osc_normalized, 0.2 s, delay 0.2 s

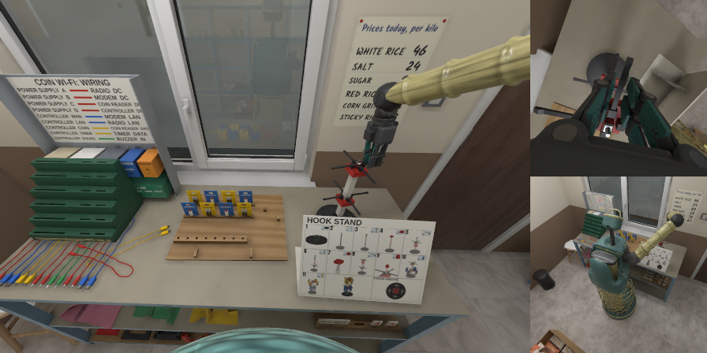R 753 -396 351, -6 -9 -99, -97 -22 8, 19. Base. Camera 136 0 772, 77 1 -63, 1 -100 0

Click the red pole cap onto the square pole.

[0.015, 0.016, 0.154, 0.000, 0.000, 0.000, 0.66, 0.000, 0.000, 0.000]
